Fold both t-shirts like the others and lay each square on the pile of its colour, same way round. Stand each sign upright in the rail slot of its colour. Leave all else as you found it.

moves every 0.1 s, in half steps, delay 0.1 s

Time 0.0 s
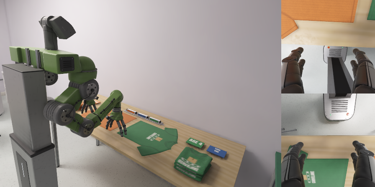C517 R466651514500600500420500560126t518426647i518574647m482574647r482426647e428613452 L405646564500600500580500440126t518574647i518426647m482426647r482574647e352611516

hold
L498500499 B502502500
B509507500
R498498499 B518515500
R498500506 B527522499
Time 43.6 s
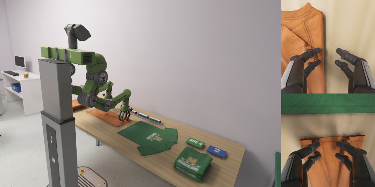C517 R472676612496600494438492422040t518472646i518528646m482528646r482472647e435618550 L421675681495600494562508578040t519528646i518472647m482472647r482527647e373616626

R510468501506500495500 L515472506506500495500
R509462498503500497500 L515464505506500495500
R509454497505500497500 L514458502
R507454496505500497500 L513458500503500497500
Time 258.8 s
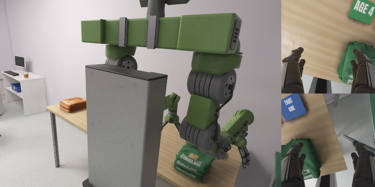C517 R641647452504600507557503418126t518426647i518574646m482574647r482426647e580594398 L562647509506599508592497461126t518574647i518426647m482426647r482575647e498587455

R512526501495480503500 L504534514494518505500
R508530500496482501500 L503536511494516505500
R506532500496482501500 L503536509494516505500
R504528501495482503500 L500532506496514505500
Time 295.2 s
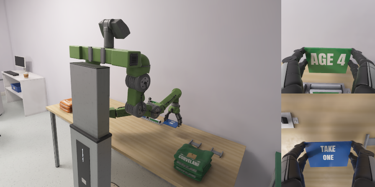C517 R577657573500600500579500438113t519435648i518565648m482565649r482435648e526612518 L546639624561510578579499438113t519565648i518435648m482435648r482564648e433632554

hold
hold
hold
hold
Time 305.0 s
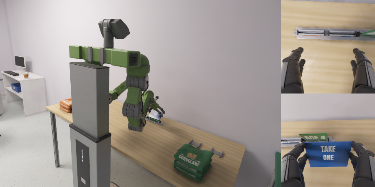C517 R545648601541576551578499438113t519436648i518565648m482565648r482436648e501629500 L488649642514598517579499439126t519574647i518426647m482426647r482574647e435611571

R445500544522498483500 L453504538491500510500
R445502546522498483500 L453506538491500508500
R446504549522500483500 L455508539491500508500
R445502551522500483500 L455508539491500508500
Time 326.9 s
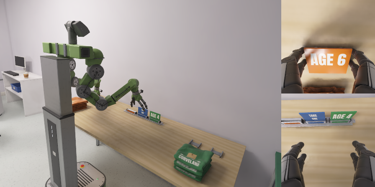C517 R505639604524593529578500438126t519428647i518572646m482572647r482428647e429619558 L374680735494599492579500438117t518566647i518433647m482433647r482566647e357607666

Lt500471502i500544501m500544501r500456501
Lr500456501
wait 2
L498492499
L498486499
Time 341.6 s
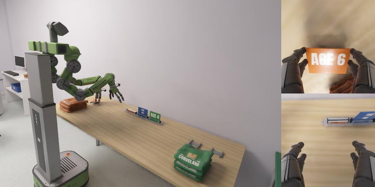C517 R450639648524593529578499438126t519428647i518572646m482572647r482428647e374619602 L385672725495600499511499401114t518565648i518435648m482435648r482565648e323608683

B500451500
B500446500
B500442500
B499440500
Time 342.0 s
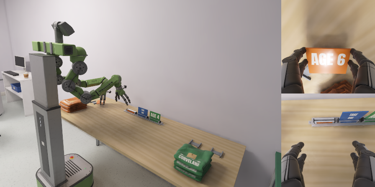C517 R468639634524593529578500438126t519428647i518572646m482572647r482428647e389619590 L402671711495600499511500401114t518565648i518435648m482435648r482565648e339608671

B499438500
B500439500
B500441500
B500445500
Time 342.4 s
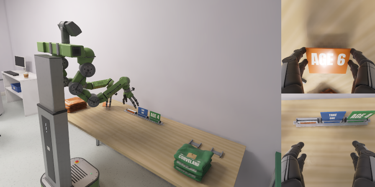C517 R488639618524593530578500438126t519428647i518572646m482572647r482428647e409619574 L423671695495600499511500401114t518565648i518435648m482435648r482565648e359608655

B500450500
B500457500
B500465500
B500474500
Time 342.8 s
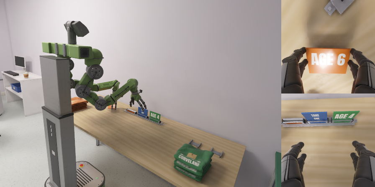C517 R504639605524593530578500438126t519428647i518572646m482572647r482428647e426619561 L439671682495600499511500401114t518565648i518435648m482435648r482565648e376608642

B500484500
B500493500
hold
hold
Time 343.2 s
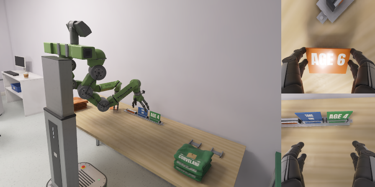C517 R509639601524593530578500438126t519428647i518572646m482572647r482428647e432619556 L443671678495600499511500401114t518565648i518435648m482435648r482565648e382608637

hold
hold
hold
L501494498501496498500
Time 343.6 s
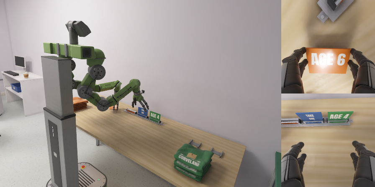C517 R508639602524593529578500438126t519428647i518572646m482572647r482428647e432619556 L443671679495600499511500401114t518565648i518435648m482435648r482565648e382608637

L499490498502492494500
L499488498502490492500
L499486498502490492500
L501484496503488490500
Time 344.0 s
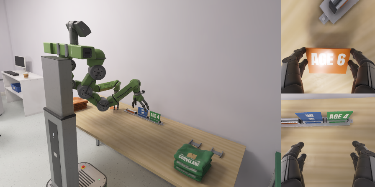C517 R509639602524593529578500438126t519428647i518572646m482572647r482428647e432619556 L443670678499600500517500401114t518565648i518435648m482435648r482565648e380608636

L504484495503488490500
L504486495503486490500
L506484495503486490500
L506484493503486488500
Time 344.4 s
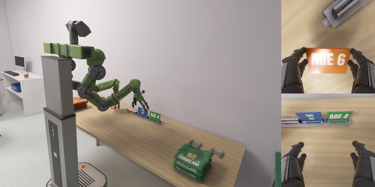C517 R509639602524593529578500438126t519428647i518572646m482572647r482428647e432619556 L445667678505600502526501403114t518565648i518435648m482435648r482565648e377610634

L506484493505486489500
L506484493505484489500
L509482492504482487500
L511482491504482487500
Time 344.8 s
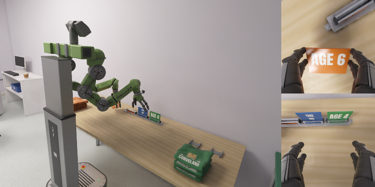C517 R509639602524593529578500438126t519428647i518572646m482572647r482428647e432619556 L447663677513599507537502407114t518565648i518435648m482435648r482565648e374612631

L511484491504484487500
L511484491506484485500
L511484491510484482500
L514484489514486479500
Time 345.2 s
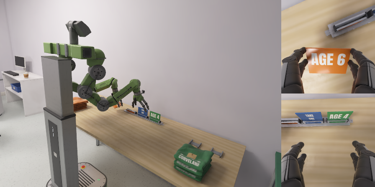C517 R509639602524593529578500438126t519428647i518572646m482572647r482428647e432619556 L450660675522597513549501413114t518565648i518435648m482435648r482565648e371614628

L518484489518486476500
L520482489518486476500
L524482490518488476500
L526484491519488477500
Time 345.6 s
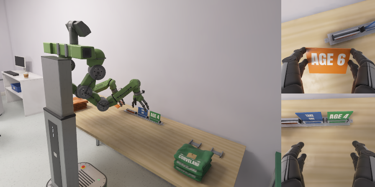C517 R508639602524593529578500438126t519428647i518572646m482572647r482428647e432619556 L455656673536589527558502418114t518565648i518435648m482435648r482565648e366618623

L528486490520486475500
L528488490518486474500
L528488490518486474500
L528492490518486476500i500524503m500524503r500474503
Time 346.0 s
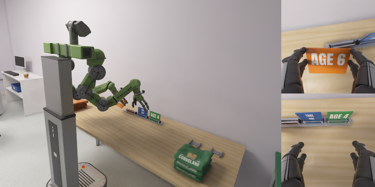C517 R509639602524593529578500438126t519428647i518572646m482572647r482428647e432619556 L461653672547577543566502425114t518565648i518435648m482435648r482565648e362622619

L528496491519488477500
L529498492521490477500
L528500491521492477500
L527500493521494477500
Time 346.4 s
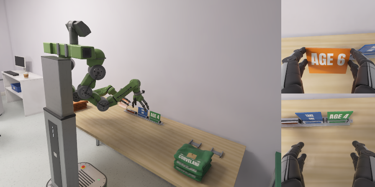C517 R509639602524593529578500438126t519428647i518572646m482572647r482428647e432619556 L468652671554561558573501431114t518565648i518435648m482435648r482565648e360626617

L529500494523496480500
L531502495522496482500
L528504496522496482500
L526502497520496481500
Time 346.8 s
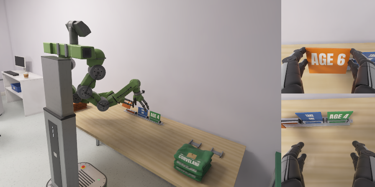C517 R509639602524593529578500438126t519428647i518572646m482572647r482428647e432619556 L475652670559543568575501434114t518565648i518435648m482435648r482565648e361629616

L524502497520496481500
L521500498520496481500
L518502497518496482500
L515502498515498486500
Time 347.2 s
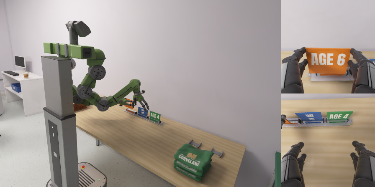C517 R509639602524593529578500438126t519428647i518572646m482572647r482428647e432619556 L481652670561525575577501437114t518565648i518435648m482435648r482565648e365631615

L511502499514498489500
L508504500511500493500
L508504500508500494500
L506506502506500493500
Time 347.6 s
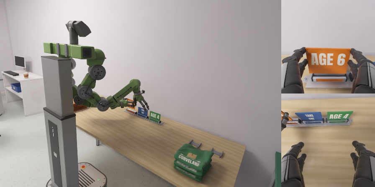C517 R509639602524593529578500438126t519428647i518572646m482572647r482428647e432619556 L484653670562514577578501437114t518565648i518435648m482435648r482565648e368632615

L504508501506500493500
L502508501506500495500
L502506501505500497500
hold
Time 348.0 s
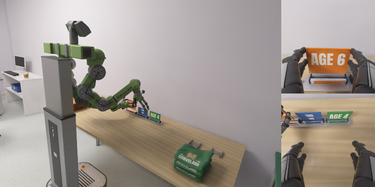C517 R509639602524593529578500438126t519428647i518572646m482572647r482428647e432619556 L485654670562508578578500438114t518565648i518435648m482435648r482565648e371632615

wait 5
L498498501
hold
hold
L496498501
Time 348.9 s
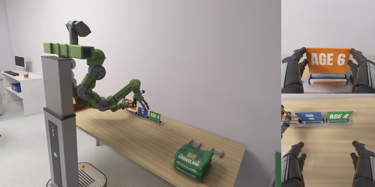C517 R509639602524593529578500438126t519428647i518572646m482572647r482428647e432619556 L485655670562507578578501438114t518565648i518435648m482435648r482565648e371632615

hold
hold
L499502498501500498500
L499504498
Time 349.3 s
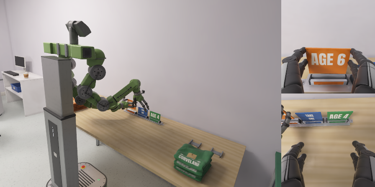C517 R509639602524593529578500438126t519428647i518572646m482572647r482428647e432619556 L485655670562507578578501438114t518565648i518435648m482435648r482565648e371632615

L499506498
L499506496
L499508496501498498500
L499510498
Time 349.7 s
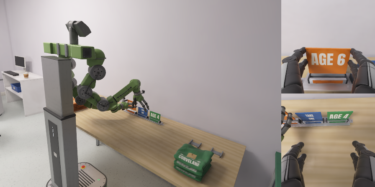C517 R509639602524593529578500438126t519428647i518572646m482572647r482428647e432619556 L485656670562506578578500438114t518565648i518435648m482435648r482565648e372632615

L498510499
L498508501
L498508501
L496506499
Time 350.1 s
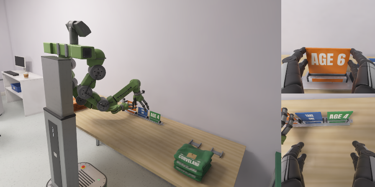C517 R509639602524593529578500438126t519428647i518572646m482572647r482428647e432619556 L486659670562506579579500438114t518565648i518435648m482435648r482565648e373632615

L496502499
hold
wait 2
L498500499
L498504499
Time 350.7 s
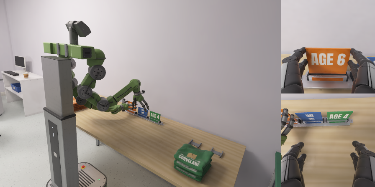C517 R509639602524593529578500438126t519428647i518572646m482572647r482428647e432619556 L485659670562506578579500438114t518565648i518435648m482435648r482565648e373632615

L498504499
L498504499
L498504499
L498504501
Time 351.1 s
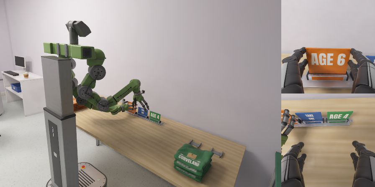C517 R509639602524593529578500438126t519428647i518572646m482572647r482428647e432619556 L486661670562506579579500438114t518565648i518435648m482435648r482565648e374632615

L498504501
L496504499
L496502499
hold
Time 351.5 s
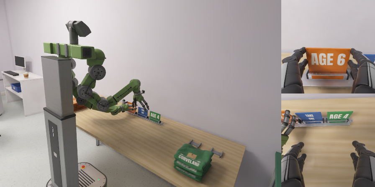C517 R509639602524593529578500438126t519428647i518572646m482572647r482428647e432619556 L485662670562506579579500438114t518565648i518435648m482435648r482565648e374632615

hold
L498502499
L498504499
L498506499
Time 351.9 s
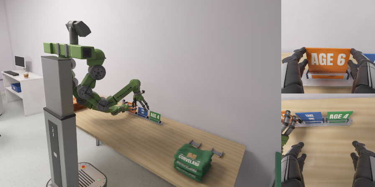C517 R509639602524593529578500438126t519428647i518572646m482572647r482428647e432619556 L486662670562506578579500438114t518565648i518435648m482435648r482565648e374632615

L498506499
L496508499
L496508499
L498508499
